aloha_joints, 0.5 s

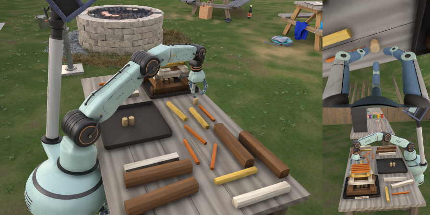R joints -9 42 45 -3 73 -20, 672 98 75, 13 0 -99, 87 48 11, 40, tips 0 -28 147, 24 14 146, -24 14 147. Torso joints 80. Base. Camera -246 -858 763, 49 70 -52, 82 -57 2
[-0.157, 0.730, 0.789, -0.052, 1.272, -0.343, 0.28, 0.000, -0.028, 0.147, 0.024, 0.014, 0.146, -0.024, 0.014, 0.147, 0.080, 0.000, 0.000, 0.000]

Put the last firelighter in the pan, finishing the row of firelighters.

[-0.154, 0.754, 0.870, -0.053, 1.168, -0.340, 0.23, 0.000, -0.022, 0.147, 0.020, 0.012, 0.146, -0.019, 0.011, 0.147, 0.080, 0.000, 0.000, 0.000]
